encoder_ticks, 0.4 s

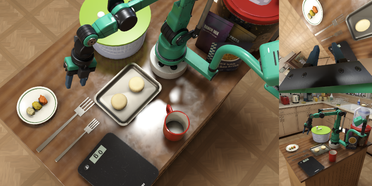R joints 15 -7 91 4 66 -83, 339 -80 1107, 40 -5 -91, -84 37 -39, 32. Camera 475 289 1877, -28 -26 -92, -68 73 0
2219,1969,3078,2091,2802,1100,32

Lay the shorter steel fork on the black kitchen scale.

2167,2096,3442,2120,2663,1529,32
